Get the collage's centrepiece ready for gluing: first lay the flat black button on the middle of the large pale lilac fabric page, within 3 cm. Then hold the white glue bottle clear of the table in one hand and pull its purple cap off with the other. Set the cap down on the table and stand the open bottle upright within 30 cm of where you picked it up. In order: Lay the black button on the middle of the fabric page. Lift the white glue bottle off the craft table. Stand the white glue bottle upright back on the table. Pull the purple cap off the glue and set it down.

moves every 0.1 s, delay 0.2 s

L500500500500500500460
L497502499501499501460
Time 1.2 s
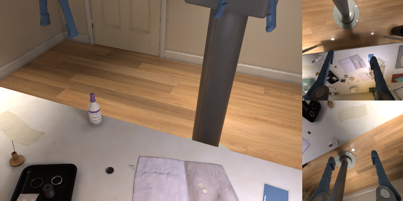C536 R433582450500600500422500562124e434533532 L562562419500600500578500438124e636523390

L493506496502496501460
L484514492504492503500
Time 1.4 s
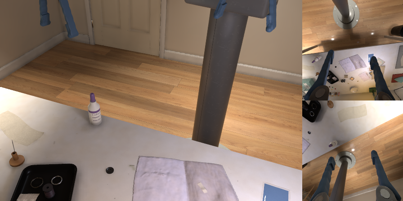C536 R433582450500600500422500562124e434533532 L562562419500600500578500438124e636523390

L475522487505488504460
L468529483507484506472
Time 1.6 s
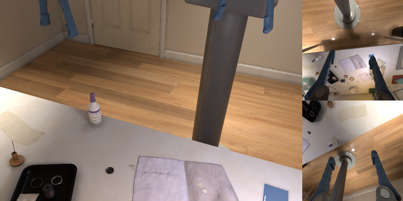C536 R433582450500600500422500562124e434533532 L559564418499600502581502441093e635525389

L464532481508482507500
L462533481509481507500
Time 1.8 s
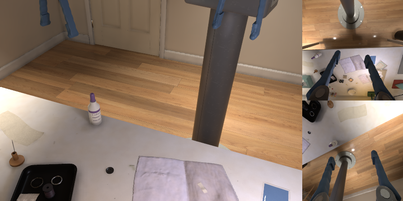C536 R433582450500600500422500562124e434533532 L556568416496600505585506447084e634528389

L460534480508481508500e488542502
L460534479508481508500
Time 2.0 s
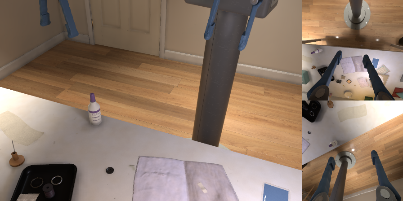C536 R433582450500600500422500562124e434533532 L547575412490599511591513460065e631537389

L460534480508481508500
L461534479508480508500
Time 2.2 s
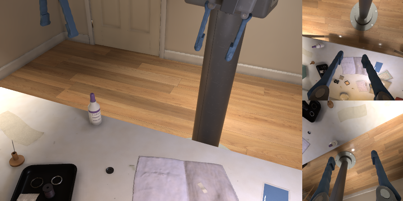C536 R433582450500600500422500562124e434533532 L540581408484598515594519472065e629545389

L460534480508480508500
L460534479508480508500
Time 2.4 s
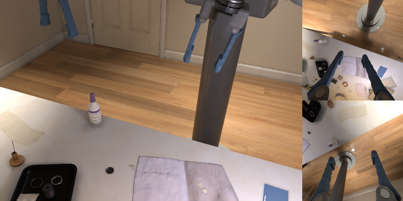C536 R433582450500600500422500562124e434533532 L535586405480596517595523481065e628548389

L460533479509481508500e485538511
L460533479509481508500e484538513
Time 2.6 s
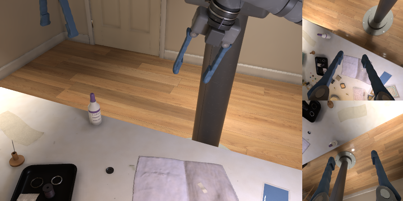C536 R433582450500600500422500562124e434533532 L526593401472594520596529498065e624557391

L460533479508480508500e483537514
L460534479508480508500e482535515
